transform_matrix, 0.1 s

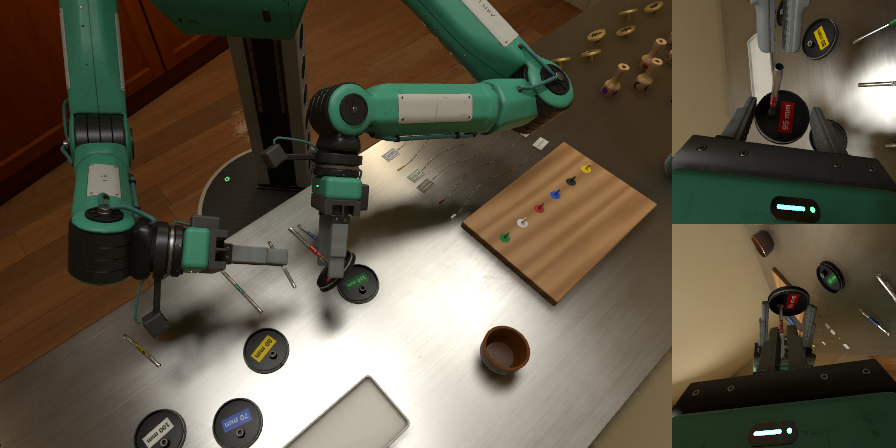R 632 170 155, -21 91 -35, -35 -40 -85, 9. L 614 239 120, 76 1 -65, -62 -28 -73, 66. Camera 927 276 696, -55 -5 -83, -9 100 0
right matrix: 0.912 -0.354 -0.208 0.632 0.053 -0.401 0.915 0.170 -0.407 -0.845 -0.347 0.155; gripper: 0.009
left matrix: 0.182 -0.621 0.762 0.614 -0.961 -0.275 0.005 0.239 0.207 -0.733 -0.648 0.120; gripper: 0.066

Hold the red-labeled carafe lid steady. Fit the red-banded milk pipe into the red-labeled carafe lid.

right matrix: 0.912 -0.353 -0.210 0.639 0.055 -0.402 0.914 0.138 -0.407 -0.845 -0.347 0.170; gripper: 0.010
left matrix: 0.260 -0.606 0.752 0.618 -0.911 -0.412 -0.017 0.253 0.320 -0.681 -0.659 0.117; gripper: 0.056
